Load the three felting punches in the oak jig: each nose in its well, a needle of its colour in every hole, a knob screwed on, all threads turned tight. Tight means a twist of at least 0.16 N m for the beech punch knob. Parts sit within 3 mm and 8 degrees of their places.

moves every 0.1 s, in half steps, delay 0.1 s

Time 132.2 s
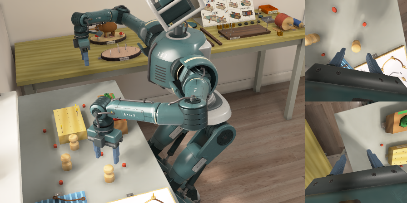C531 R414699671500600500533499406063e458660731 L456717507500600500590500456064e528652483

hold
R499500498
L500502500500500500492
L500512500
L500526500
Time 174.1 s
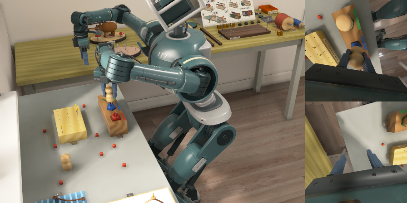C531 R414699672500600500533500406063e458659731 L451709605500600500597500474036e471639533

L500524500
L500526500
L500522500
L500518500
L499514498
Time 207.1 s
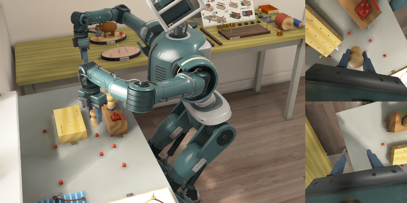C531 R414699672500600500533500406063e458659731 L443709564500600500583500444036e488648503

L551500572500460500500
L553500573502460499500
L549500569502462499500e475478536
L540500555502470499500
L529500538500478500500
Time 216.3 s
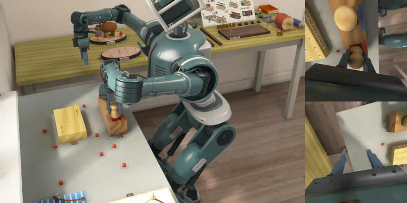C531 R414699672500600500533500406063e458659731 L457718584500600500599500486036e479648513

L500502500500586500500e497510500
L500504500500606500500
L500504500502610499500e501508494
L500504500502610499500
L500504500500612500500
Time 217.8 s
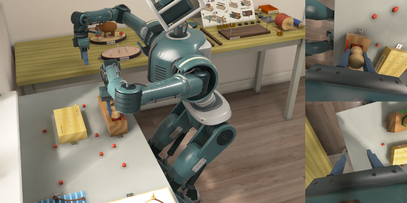C531 R414699672500600500533500406063e458659731 L457718585500600500400500490036e478656512

L499504498498610501500e499508498
L499504498500610500500
L499504498500612500500
L499504498500610500500e500508497
L499504498500612500500
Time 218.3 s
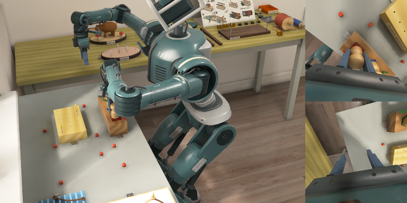C531 R414699672500600500533500406063e458659731 L458718585500600500438500578036e478659512

L499504498500612500500e500502500
L499504498501608502500
L499504498501610502500
L499504498500610500500
L499504498500610500500e500502500
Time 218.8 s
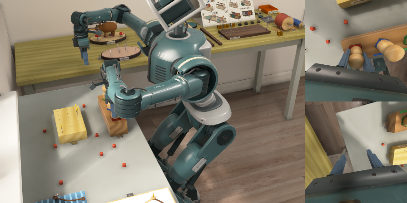C531 R414699672500600500533500406063e458659731 L458718584500600500542500591036e478660511

L497504500500612500500
L499504498500604500510
L499504498500564500500
L500504500500526500500
hold
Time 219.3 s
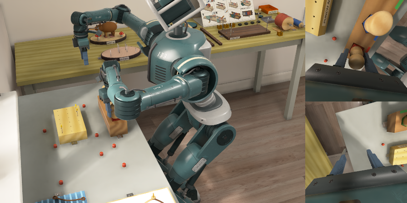C531 R414699672500600500533500406063e458659731 L458719584500600500586500551046e478661511

L500500500
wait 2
L500500500500454500500
L500500500500410500500
L500500500500392500500e502490499
L500500500500390500500
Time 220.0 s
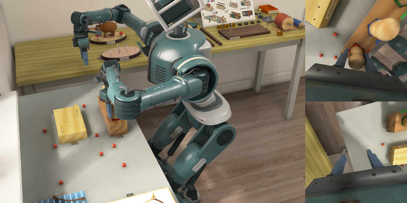C531 R414699672500600500533500406063e458659731 L458719584500600500559500581046e478661511

L500500500500390500500
L500500500500388500500
L500500500500390500500e502490499
L500500500500390500500
L500500500500390500500
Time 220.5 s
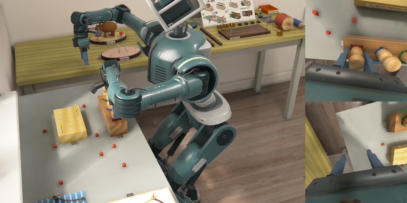C531 R414699672500600500533500406063e458659731 L457719584500600500454500589046e478659511

L500500500500390500500
L500500500500392500500e499490506
L500500500499392498500
L498500501499390498500
L500500500500388500500
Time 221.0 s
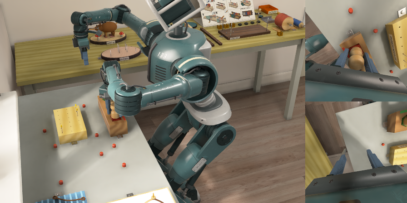C531 R414699672500600500533500405063e458659731 L457719584500600500402500519046e478657512

L500500500500390500500e501488502
L500500500500390500500
L500500500500388500500
L500500500500390500500
L500500500500390500500e499488506
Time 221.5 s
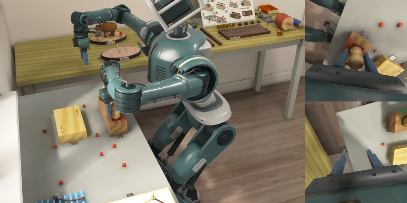C531 R414699672500600500533500406063e458659731 L457719584500600500439500421046e478655512

L500500500500390500500
L500500500500390500500
L500500500500390500500
L500500500500390500500e501486502
L500500500500390500500
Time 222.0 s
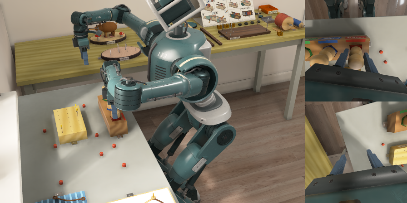C531 R414699672500600500533500406063e458659731 L457719584500600500524500403046e478652512

L500500500500390500500
L500500500502390499500
L500500500500390500500e503484503
L500500500500398500500
L501498502500436500500
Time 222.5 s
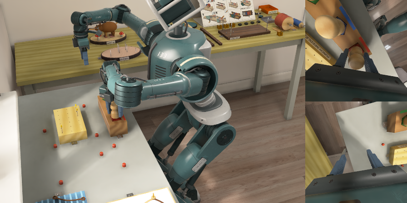C531 R414699672500600500533500406063e458659731 L457719584500600500595500468046e479649513

hold
L500500500500496500500
L500500500500500500460
L500500500500500500460
L500500500500500500460
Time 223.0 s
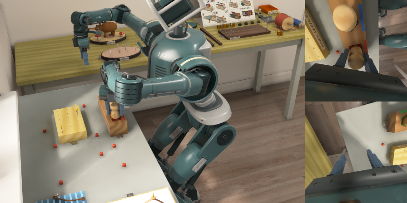C531 R414699672500600500533500406063e458659731 L458719584500600500599500487037e479649513

hold
L500500500500508500500
L500502500500546500500
L500504500500586500500
L500504500500604500500e497512500
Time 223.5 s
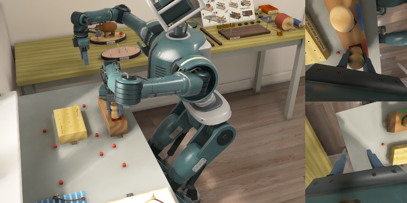C531 R414699672500600500533500406063e458659731 L458719584500600500594500466036e479650513

L500504500500608500500
L500504500500610500500
L500504500500612500500e499510498
L500504500500612500500
L500504500500610500500
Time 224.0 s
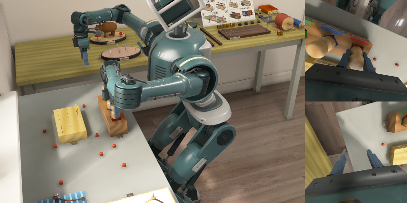C531 R414699672500600500533500406063e458659731 L457719584500600500523500403036e478653512

L500504500500610500500
L500504500500612500500e501508494
L500504500500612500500
L499504498500610500500
L499504498502610499500e500510497
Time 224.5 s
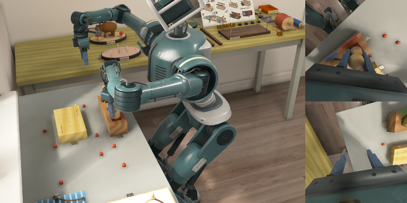C531 R414699672500600500533500406063e458659731 L457719585500600500431499428036e478656512

L499504498500612500500
L499506498500612500500
L499506498500612500500
L499506498500610500500e500504500
L499506498500610500500
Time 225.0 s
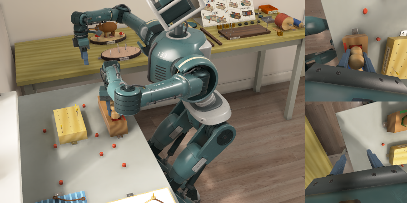C531 R414699672500600500533500406063e458659731 L458719585500600500405500530036e478657512

L499506498500610500500
L499506498500612500500
L499506498500612500500e500506497
L499506498500612500500
L499506498500612500500
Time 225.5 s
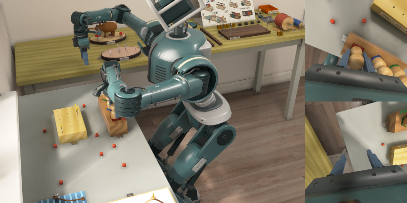C531 R414699672500600500533500406063e458659731 L458719585500600500464500593036e478659511

L499506498500612500500
L499506498500612500500e500502500
L499506498500610500500
L499506498500612500500
L499506498500604500510
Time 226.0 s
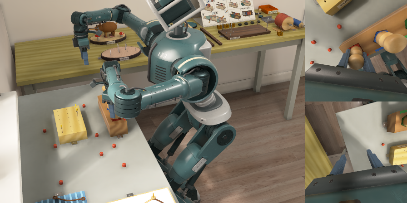C531 R414699672500600500533500406063e458659731 L458719585500600500560500580036e478661511

L499506498500566500500
hold
L500500500
hold
hold
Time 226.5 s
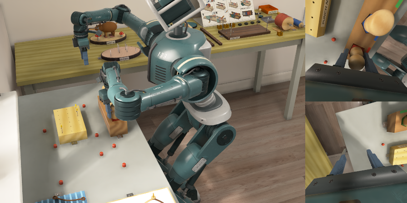C531 R414699672500600500533500406063e458659731 L457720584500600500586500551046e478662511

L500500500500460500500
L500500500500418500500e500492503
L500500500500398500500
L500500500500398500500
L500500500500400500500
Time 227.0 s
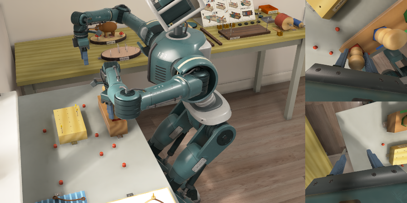C531 R414699672500600500533500406063e458659731 L457720584500600500537500593046e478661511

L500500500500398500500e500492503
L500500500500398500500
L500500500500400500500
L500500500500400500500
L500500500499396498500e498492504
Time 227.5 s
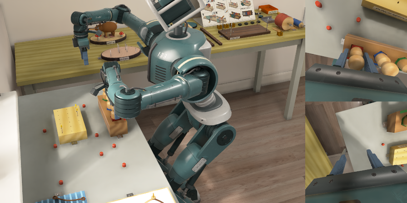C531 R414699672500600500533500406063e458659731 L457720584500600500449500586046e478660511

L500500500499398498500
L500500500500398500500
L500500500500400500500e502492499
L500500500500398500500
L500500500500398500500
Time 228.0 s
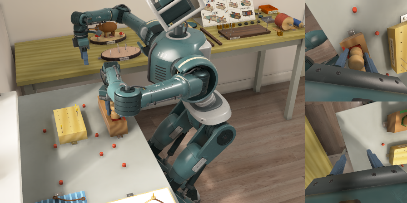C531 R414699672500600500533500406063e458659731 L457720584500600500401500510046e478658512

L500502500500400500500
L500500500500398500500e499490506
L500500500500404500500
L500500500500440500500
L500500500
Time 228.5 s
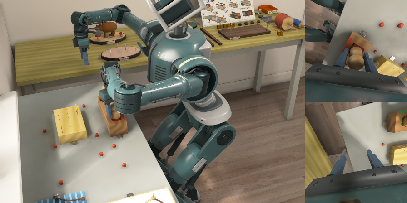C531 R414699672500600500533500405063e458659731 L457720584500600500424500435046e478656512

L500500500500496500500
L500500500500500500460
L500500500500500500460
L500500500500500500460
hold
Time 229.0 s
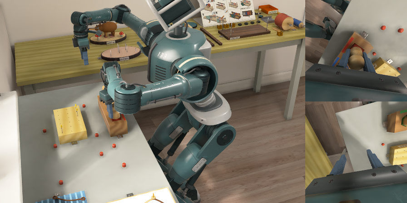C531 R414699672500600500533500406063e458659731 L457720584500600500425500434036e478656512

L500500500500508500500
L500502500500540500500
L500504500500574500500
L500504500500592500500e500504497
L500504500500596500500
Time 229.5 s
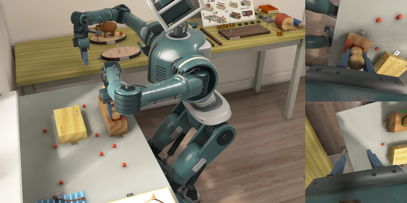C531 R414699672500600500533500406063e458659731 L457720585500600500402500481035e478657512

L500504500500596500500
L499504498500598500500
L499504498500596500500e500504500
L499504498500596500500
L499504498500596500500
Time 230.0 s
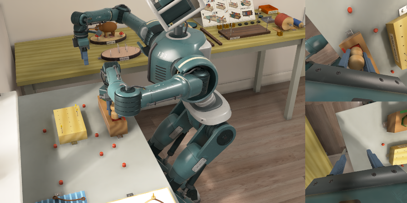C531 R414699672500600500533500406063e458659731 L458720585500600500422500563035e478658511

L499504498500596500500
L499504498500598500500
L499504498500594500500e500500500
L499504498500580500500
L499504498498566501500
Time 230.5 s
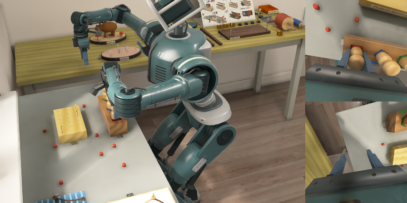C531 R414699672500600500533500406063e458659731 L458720585500600500484500599035e478659511

L499504498500560500500
L499504498500560500500
L499504498500560500500
L499504498498556501500
L500504500498538501500
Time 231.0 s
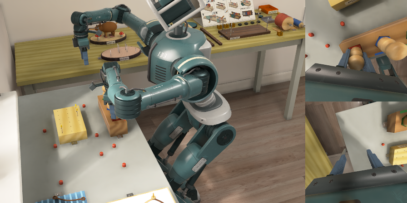C531 R414699672500600500533500406063e458659731 L457720585500600500534500594036e478661511

hold
L503504497
hold
L503504497499502498524
hold
hold
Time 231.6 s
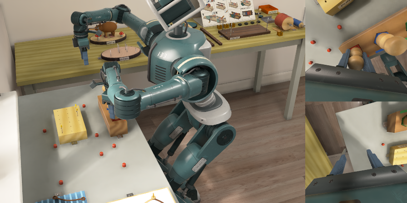C531 R414699672500600500533500406063e458659731 L457721585500600500541500591042e477661511

hold
hold
hold
L500498500
L500486500
L500470500
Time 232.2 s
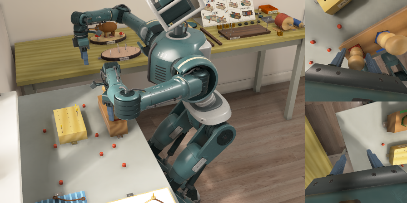C531 R414699672500600500533500406063e458659731 L458720584500600500542500591060e478661511

L500446500e506464498
L499424498
L499410493
L502410483502498499500
L502432455502494499500
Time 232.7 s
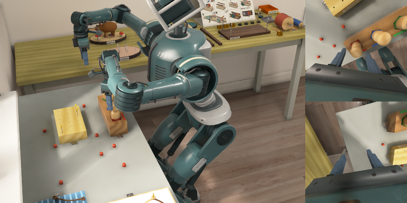C531 R414699672500600500533500406063e458659731 L458700583500600500541500591060e480650510

L503458425500488500500
L505476408500486500500e566496438
L505482405500488500500
L505484408499488498500
L503484415499488498500
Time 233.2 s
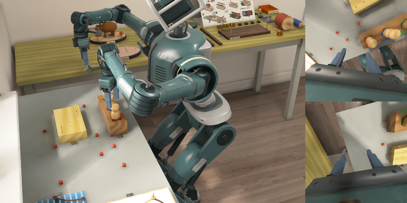C531 R414699672500600500533500406063e458659731 L458693563500600500532500595060e497650496

L502488436500492500500
L501494460500496500500
L500498482
hold
L500500500
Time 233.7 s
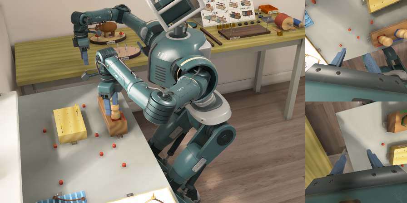C531 R414699672500600500533500405063e458659731 L459691550500600501527499596060e504652491

hold
hold
hold
hold
hold
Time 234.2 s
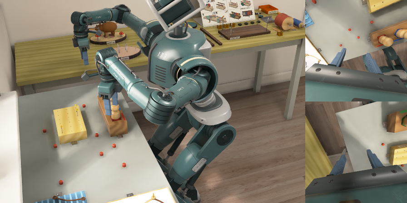C531 R414699672500600500533500406063e458659731 L459691550500600500527500596060e504652491

hold
hold
hold
hold
hold
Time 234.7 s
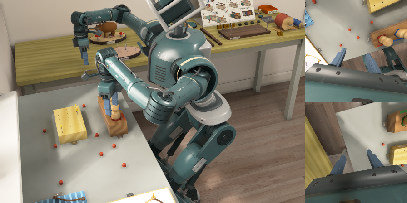C531 R414699672500600500533500406063e458659731 L459691550500600500527500596060e504652491

done
